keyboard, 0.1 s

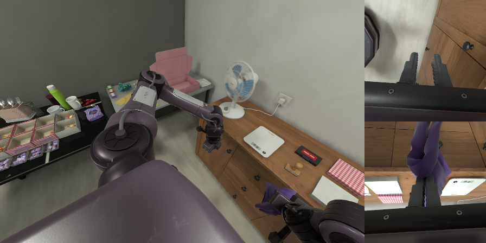R 370 531 98, 42 82 39, -68 0 73, 3. L 174 634 384, 15 98 10, 72 -17 67, 23. Base. Head 57 46. Camera 1477, 0 72 70, 100 0 0

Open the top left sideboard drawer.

R> w1 z2 L> f1 w1
